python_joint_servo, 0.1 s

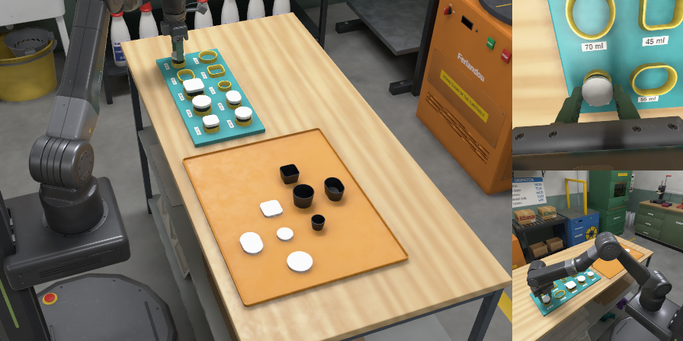R joints -56 56 50 0 74 56, 483 515 879, 0 0 -100, -1 -100 0, 43. Torso joints 388. Base. Camera 69 -1273 2015, 27 69 -67, 94 -35 1
arm.servo_j([-0.980, 0.977, 0.870, 0.002, 1.293, 0.985])
arm.gripper.move(0.043)
torso.move(0.388)
base.move(0.000, 0.000, 0.000)

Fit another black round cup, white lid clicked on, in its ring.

arm.servo_j([-0.981, 0.983, 0.874, 0.002, 1.283, 0.986])
arm.gripper.move(0.033)
